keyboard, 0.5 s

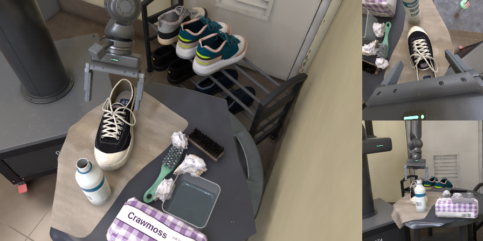R -161 569 463, -17 83 -53, -99 -12 12, 110. Camera 1151, 1 81 58, 100 -1 0

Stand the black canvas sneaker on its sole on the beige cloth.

> a1 r45 s4
